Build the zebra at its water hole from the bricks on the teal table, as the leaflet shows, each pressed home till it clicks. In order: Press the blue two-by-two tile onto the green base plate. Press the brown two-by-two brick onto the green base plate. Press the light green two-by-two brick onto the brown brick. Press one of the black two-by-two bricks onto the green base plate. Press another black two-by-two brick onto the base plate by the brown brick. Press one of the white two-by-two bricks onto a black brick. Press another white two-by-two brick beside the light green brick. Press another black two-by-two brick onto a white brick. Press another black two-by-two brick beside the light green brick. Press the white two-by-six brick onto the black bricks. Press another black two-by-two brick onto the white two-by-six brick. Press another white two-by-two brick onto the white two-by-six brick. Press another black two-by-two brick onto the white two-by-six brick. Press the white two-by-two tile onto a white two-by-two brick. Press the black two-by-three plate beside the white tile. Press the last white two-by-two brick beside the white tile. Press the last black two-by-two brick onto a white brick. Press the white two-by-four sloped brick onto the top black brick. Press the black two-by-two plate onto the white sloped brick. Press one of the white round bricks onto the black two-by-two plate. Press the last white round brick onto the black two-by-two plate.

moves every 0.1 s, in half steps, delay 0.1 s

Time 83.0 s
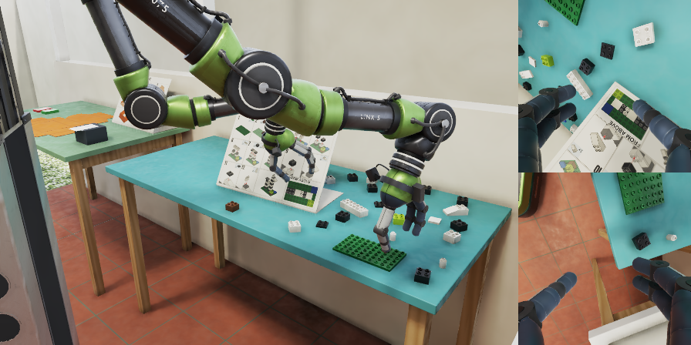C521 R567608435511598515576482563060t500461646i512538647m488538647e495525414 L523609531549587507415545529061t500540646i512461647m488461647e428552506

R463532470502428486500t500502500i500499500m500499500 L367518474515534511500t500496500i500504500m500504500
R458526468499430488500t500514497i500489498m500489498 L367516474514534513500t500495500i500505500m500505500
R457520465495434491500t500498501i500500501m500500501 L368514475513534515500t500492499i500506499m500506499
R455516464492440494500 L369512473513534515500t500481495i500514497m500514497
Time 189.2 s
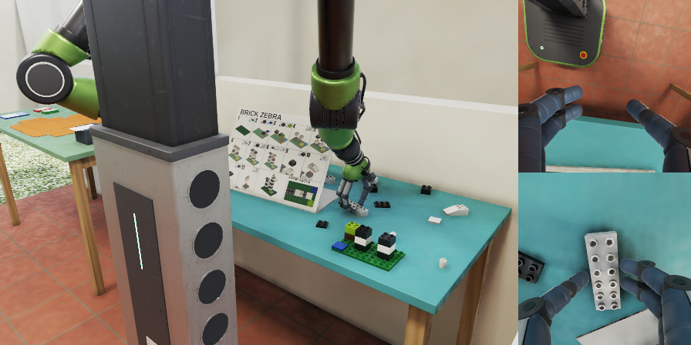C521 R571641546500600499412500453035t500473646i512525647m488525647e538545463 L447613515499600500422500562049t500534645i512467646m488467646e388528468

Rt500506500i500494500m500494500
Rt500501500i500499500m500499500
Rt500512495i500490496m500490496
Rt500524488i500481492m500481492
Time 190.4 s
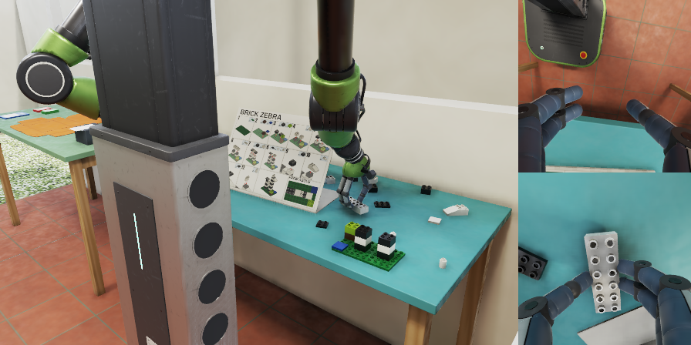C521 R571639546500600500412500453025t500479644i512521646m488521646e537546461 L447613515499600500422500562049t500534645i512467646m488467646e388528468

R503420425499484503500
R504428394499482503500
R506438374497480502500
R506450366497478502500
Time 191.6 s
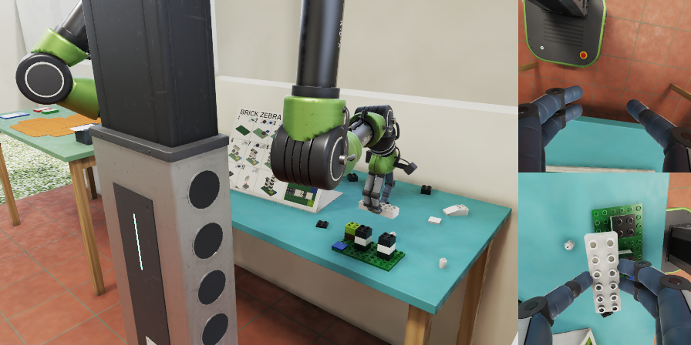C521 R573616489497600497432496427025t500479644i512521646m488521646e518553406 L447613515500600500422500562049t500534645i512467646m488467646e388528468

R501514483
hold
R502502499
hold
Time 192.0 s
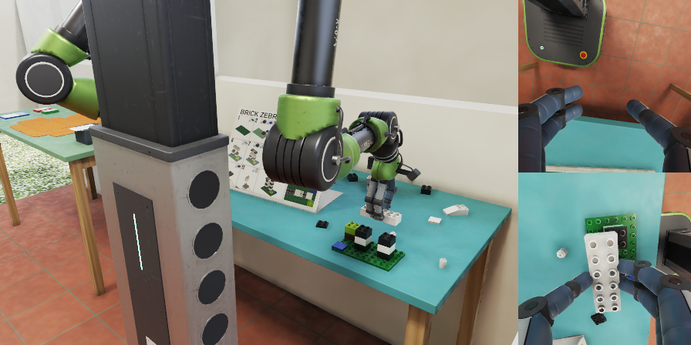C521 R573618486497600497434495425025t500479644i512521646m488521646e516552404 L447613515500600500422500562049t500534645i512467646m488467646e388528468

hold
R492508491
R485516483500498500500
R481524477498498501500
R481526477t500528487i500474489m500474489
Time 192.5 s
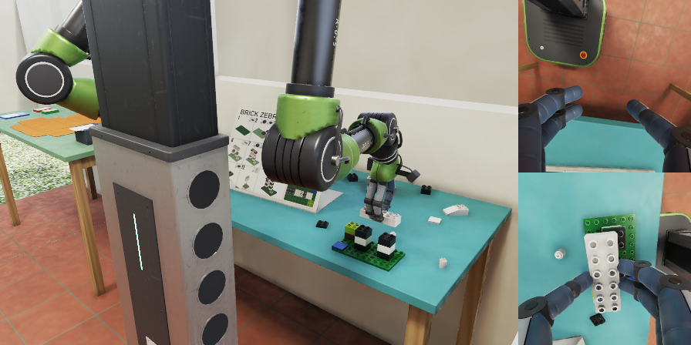C521 R573619485497600496434495425025t500479644i512521646m488521646e515552403 L447613515500600500422500562049t500534645i512467646m488467646e388528468

R488526484
R492524491
R498516497
hold
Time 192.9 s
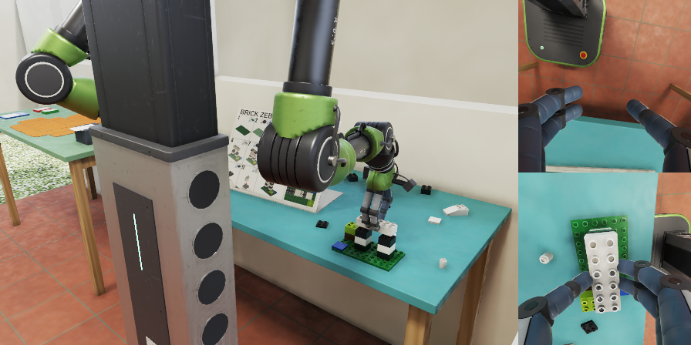C521 R570623482496600496434494425025t500479644i512521646m488521646e514551400 L447613515500600500422500562049t500534645i512467646m488467646e388528468

R500506500
R500510500
R500512500
R502512499
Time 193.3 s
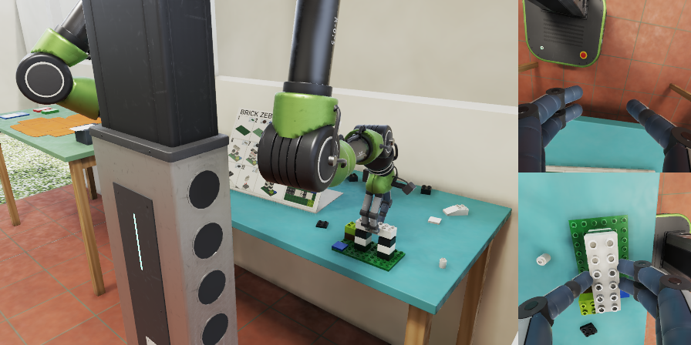C521 R570624482496600496434494425025t500479644i512521646m488521646e514551400 L447613515500600500422500562049t500534645i512467646m488467646e388528468

R502514499
R502518499
R502520499
R502524499t500529486i500475490m500475490
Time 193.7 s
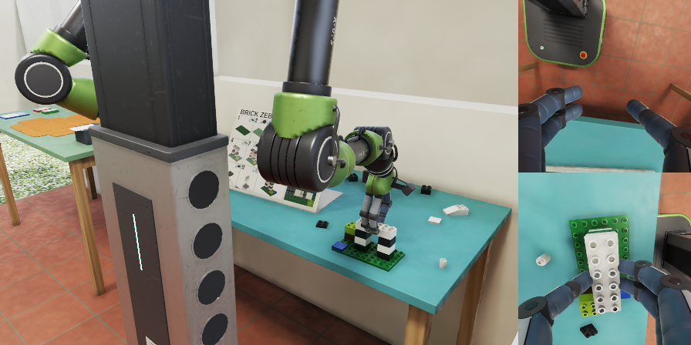C521 R570625482497600496434495425025t500479644i512521646m488521646e514551401 L447613515500600500422500562049t500534645i512467646m488467646e388528468

R500524500
R499524498
R501524497
hold
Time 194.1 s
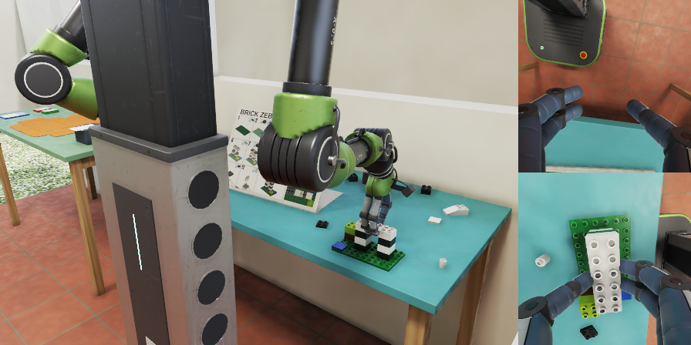C521 R570626482497600496434495425025t500480643i512522646m488522646e514552401 L447613515500600500422500562049t500534645i512467646m488467646e388528468

R501512497
R499502498
R499500498
hold
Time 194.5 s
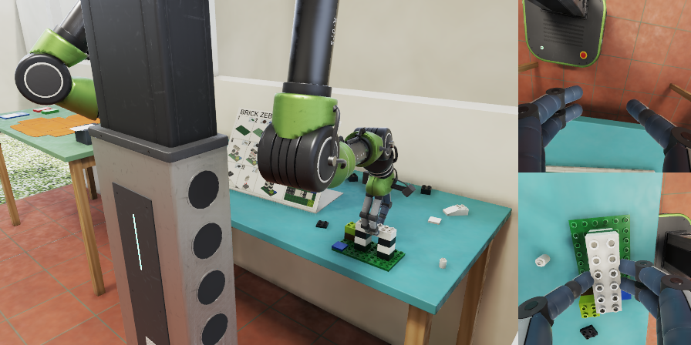C521 R570626482496600496434494425025t500480643i512522646m488522646e514552401 L447613515500600500422500562049t500534645i512467646m488467646e388528468

hold
hold
Rt500522491i500480493m500480493
R501500497t500508497i500493498m500493498
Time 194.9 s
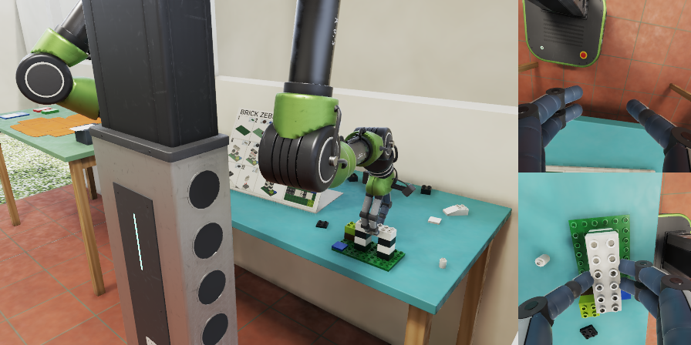C521 R570626482496600496434494425025t500480643i512522646m488522646e514552401 L447613515500600500422500562049t500534645i512467646m488467646e388528468

Rt500499500i500501500m500501500
R502498499t500498500i500502500m500502500
R500490500t500498500i500503500m500503500
R500478500t500497500i500504500m500504500
R500462500t500490501i500508500m500509500
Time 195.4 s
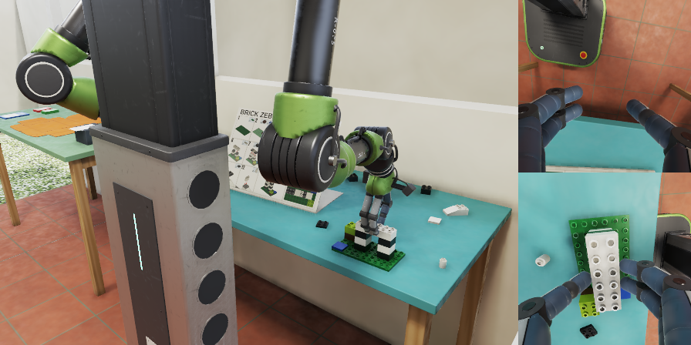C521 R570625482496600496434494425031t500477644i512525646m488525647e514552401 L447613515500600500422500562049t500534645i512467646m488467646e388528468

R503452501500502500500
R520444506500512500500m500505500
R543442513502522499500m500502500
R572450521502534499500t500498501i500501500
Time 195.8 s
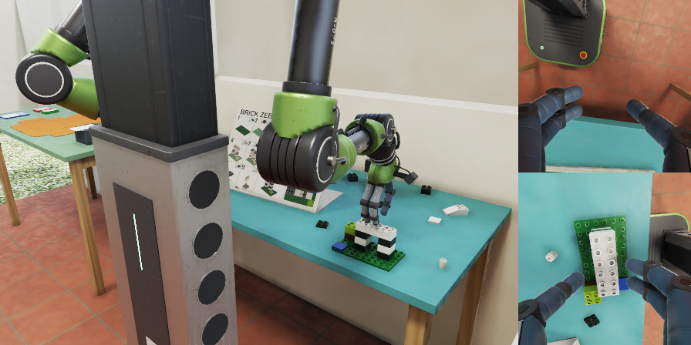C521 R571617482496600496432495427047t500468645i512532647m488532647e513551400 L447613515500600500422500562049t500534645i512467646m488467646e388528468

R591466525501540497500
R603478530502546496500
R606488533502546496500
R606490533502546496500
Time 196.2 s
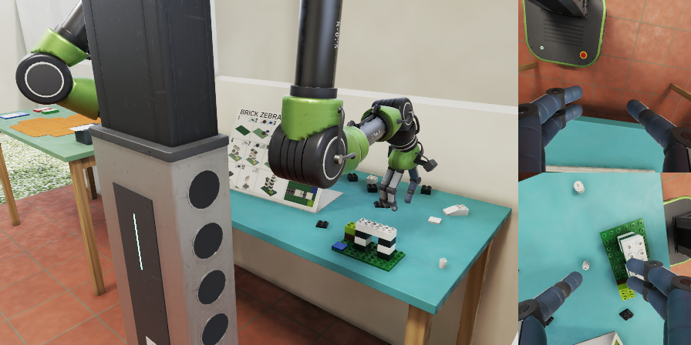C521 R584611486497600498418496442049t500466646i512532646m488533647e518554410 L447613515500600500422500562049t500534645i512467646m488467646e388528468

R605492531500546496500
R603498530500544496500
R594504526500540496500
R571514519500530496500
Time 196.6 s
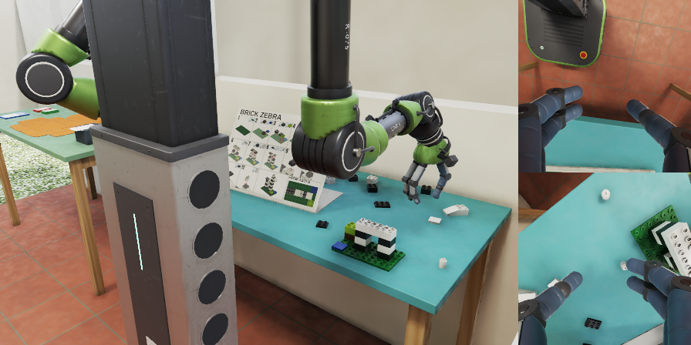C521 R605610492498600499405498470050t500466646i512532646m488533647e529555423 L447613515500600500422500562049t500534645i512467646m488467646e388528468

R543520513501520497500
R519518504501510497500
hold
hold
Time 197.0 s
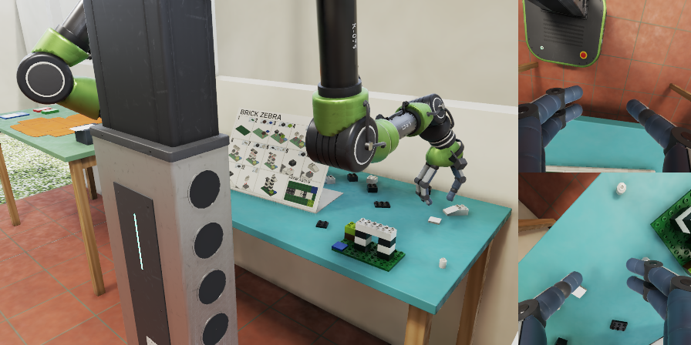C521 R612613495499600500402499481050t500466646i512532646m488533647e535555429 L447613515499600500422500562049t500534645i512467646m488467646e388528468

hold
hold
hold
B501502500
B504507500
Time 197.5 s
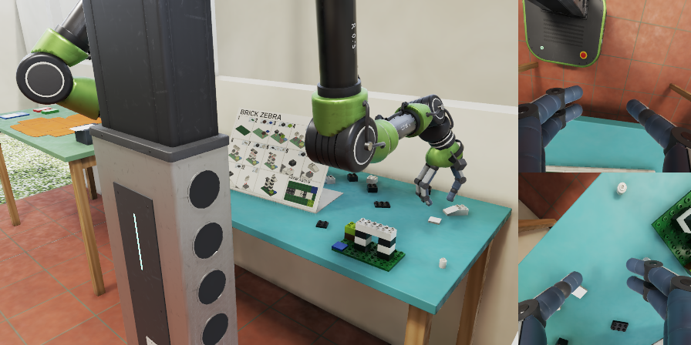C521 R612613494500600500402500481050t500466646i512532646m488533647e535555429 L447613515499600500422500562049t500534645i512467646m488467646e388528468

B508515500
B513524500
B518532500
B522539499
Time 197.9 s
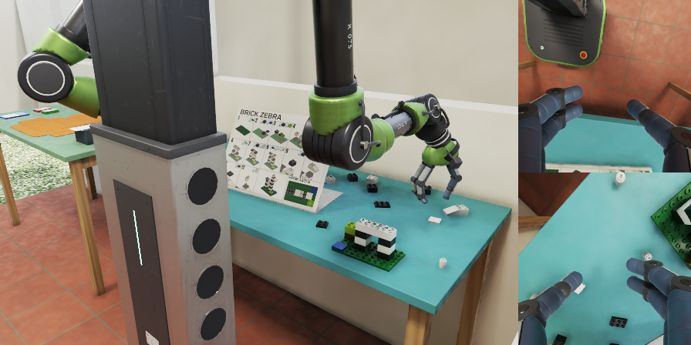C521 R611613498500600500402500481050t500466646i512532646m488533647e533555435 L446612519499600500422499562049t500534645i512467646m488467646e386528474

B525545499
B528551500
B531555500
B533558499
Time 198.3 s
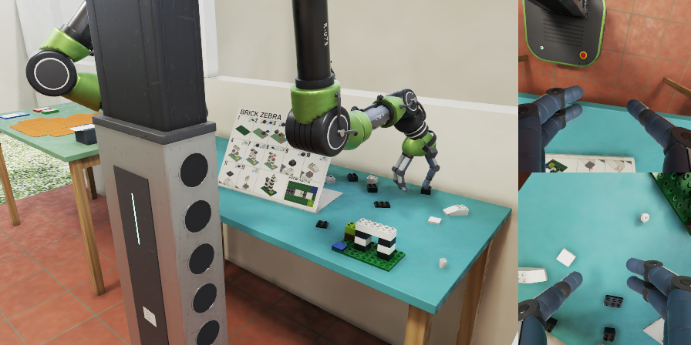C521 R604613520500600500402500481050t500466646i512532646m488533647e526555455 L439613541499600500422500562049t500534645i512467646m488467646e380528495

B534561499
B535563500
B535563500
B535561499
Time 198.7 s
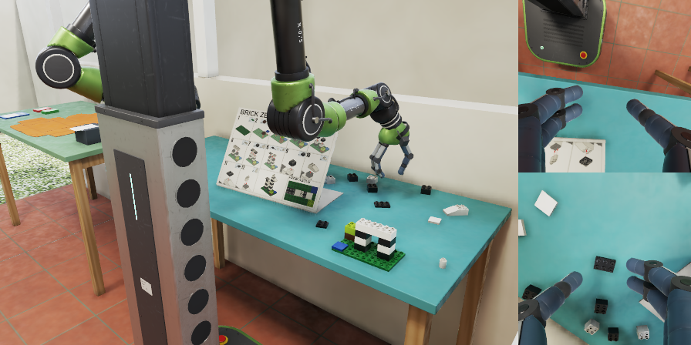C521 R595613548500600500402500481050t500466646i512532646m488533647e518555483 L430613569499600500422500563049t500534645i512467646m488467646e371528523

B534559499
B532557500
B529553500
B526547499
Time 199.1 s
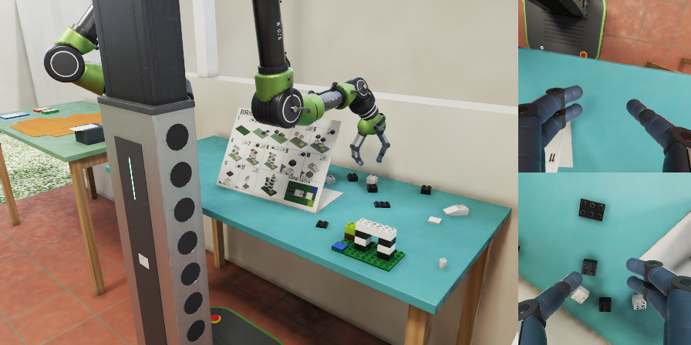C521 R587613573500600500402500482050t500466646i512532646m488533647e509555511 L422613594500600499422500563049t500534645i512467646m488467646e362528550

B523541499
B519534500
B515527500
B510519500
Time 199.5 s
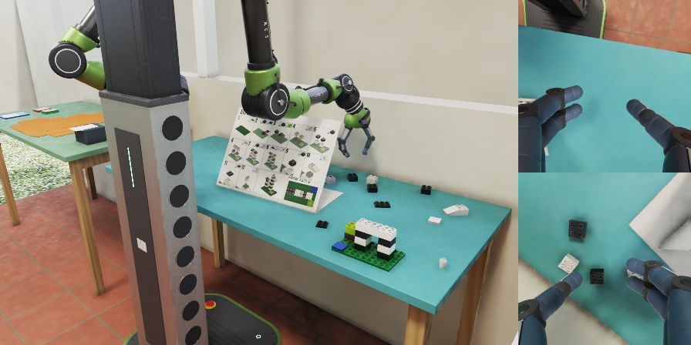C521 R580613595500600500402500482050t500466646i512532646m488533647e503555530 L415613617500600499422500563049t500534645i512467646m488467646e356528570

B506510500
hold
hold
hold
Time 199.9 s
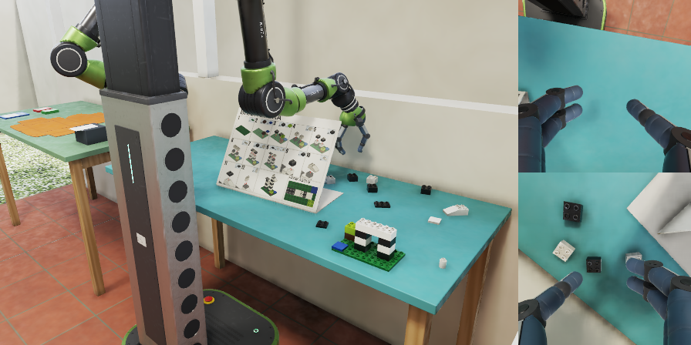C521 R578613601500600500402500482050t500466646i512532646m488533647e501555536 L413613623500600499422500563049t500534645i512467646m488467646e354528576

hold
hold
hold
R502498511497502499500
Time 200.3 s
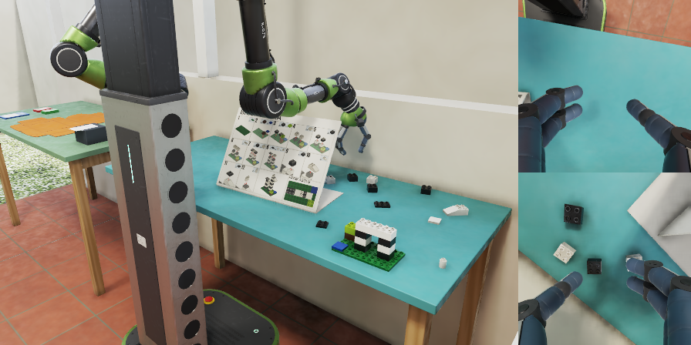C521 R579613600500600500402500482050t500466646i512532646m488533647e501555536 L414613622499600500422500563049t500534645i512467646m488467646e354528576

R507500519492504498500
R515524538485508498500
R523556554476510496500
R522586557472512497500
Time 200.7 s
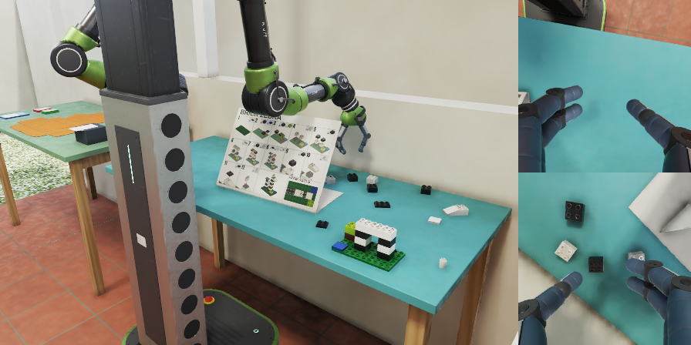C521 R580614603501600496401500484050t500466646i512532646m488533647e504554539 L413613622500600500422500563049t500534645i512467646m488467646e354528576

R518596550471512495500
R510582531476510496500
R504560514483508496500
R499532503
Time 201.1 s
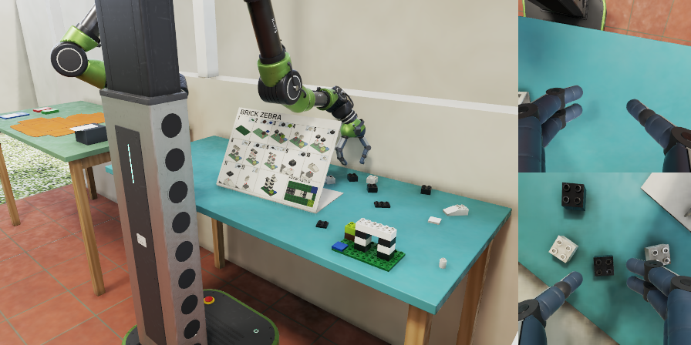C521 R583629612502598479400500491050t500466646i512533646m488533647e515549556 L414613622499600500422500563049t500534645i512467646m488467646e354528576

R498514497
hold
hold
hold
